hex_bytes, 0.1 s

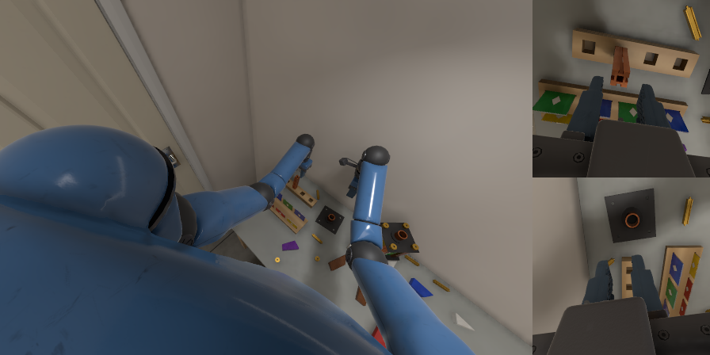R 369 669 374, 5 100 -3, -58 1 -81, 23. L 171 761 544, 4 100 4, 70 0 -72, 39. Base. Camera 945, 0 83 56, 100 0 0

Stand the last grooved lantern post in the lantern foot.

800800800800800800C007FE7F9836800800800972800800800
